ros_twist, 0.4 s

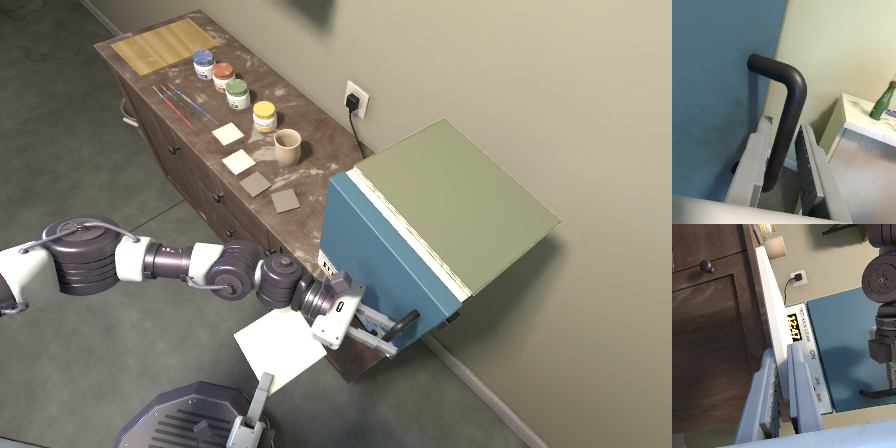R 281 -226 47, 100 -8 -1, 1 0 100, 9. L 347 -435 228, -25 -97 0, -97 25 0, 25. Camera 199 -294 798, 51 1 -86, 19 -98 11

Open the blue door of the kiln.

right_twist: {linear: {x: 0.001, y: 0.002, z: 0.000}, angular: {x: 0.00, y: 0.00, z: 0.00}}
right_gripper: {position: 0.000}
left_twist: {linear: {x: -0.002, y: -0.014, z: -0.001}, angular: {x: 0.00, y: 0.00, z: 0.01}}
left_gripper: {position: 0.000}
